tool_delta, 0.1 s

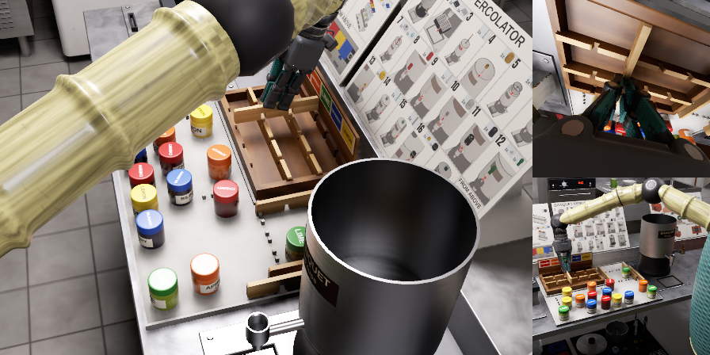R 38 749 996, -32 94 -10, 28 0 -96, 7. Camera 842, 2 69 72, 100 -2 0

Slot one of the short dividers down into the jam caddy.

R503500501500500500493
